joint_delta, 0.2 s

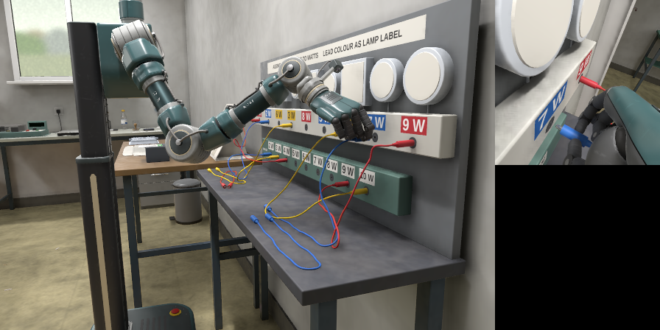R joints 21 26 24 95 -9 -80 60, 552 -549 984, 44 -6 -90, 14 -98 13, 2, tips 19 34 106, 19 57 108, 6 45 63, -10 43 56, -22 42 51. Torso joints 752. Base. Camera 124 -1269 1085, 22 96 -18, 97 -23 -3

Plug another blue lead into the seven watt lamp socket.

R502508500494523503479498t501506497i501493496r500500500l501499501 B500500500
